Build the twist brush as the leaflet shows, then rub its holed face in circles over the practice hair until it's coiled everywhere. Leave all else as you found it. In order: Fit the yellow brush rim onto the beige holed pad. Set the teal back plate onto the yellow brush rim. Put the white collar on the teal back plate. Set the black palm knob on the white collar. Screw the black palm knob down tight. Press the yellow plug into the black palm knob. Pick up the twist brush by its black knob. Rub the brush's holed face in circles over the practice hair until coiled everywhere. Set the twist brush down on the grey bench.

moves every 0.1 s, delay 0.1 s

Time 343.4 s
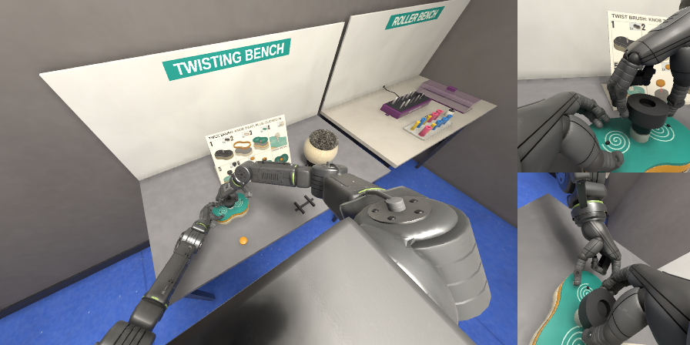C552 R469672342503600499400503499046t512508605i520567605m505567605r492534554l482533549e557605317 L458681335555570545555510417041t514487604i520433605m505433605r492466556l483467550e436622229 E469552

R499498502502579502500t504522497i499486498m500486497r499500498l500500498
R500498503502580502500r499500498
R501498503503581501500r500500498l501500498
R501498502502577501500r500500498
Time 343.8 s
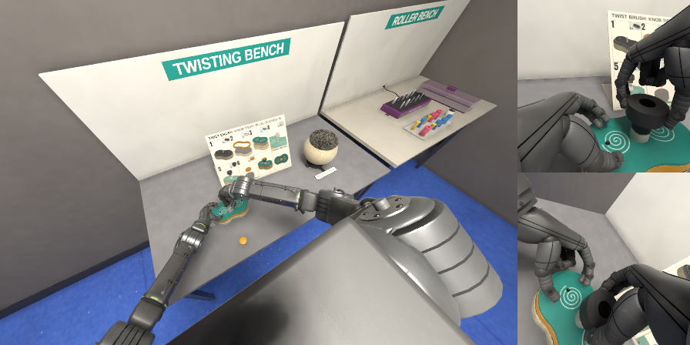C552 R469672342501600498431502573045t511508605i521565605m505566606r491534551l482533547e553618300 L458681335555570545555510417041t514487604i520433605m505434605r492466556l483467550e436622229 E469552

R501498500502557500500 Lm499497502
Rt504524496i498488498r500500498l500500498 Lt489505500
hold
R500499499501505500500 Lm498497501
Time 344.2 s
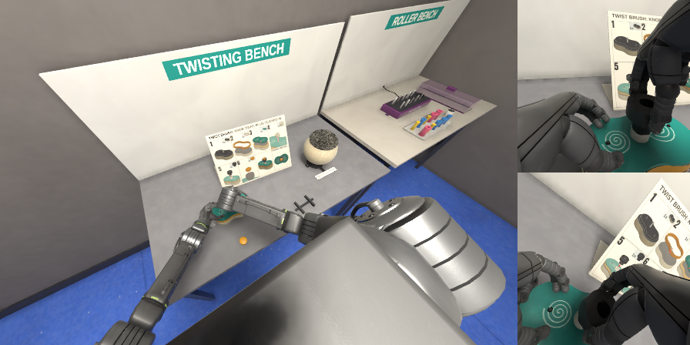C552 R470672343500600499484501599045t512508605i521565606m505566606r492534549l482533544e544623291 L458681335555570545555510417041t514488605i520433605m506434606r492466556l483467550e436622229 E469552

hold
Rt503523496r500501499l500501499
Lm498497501
Rt502517498i499490498m500490497
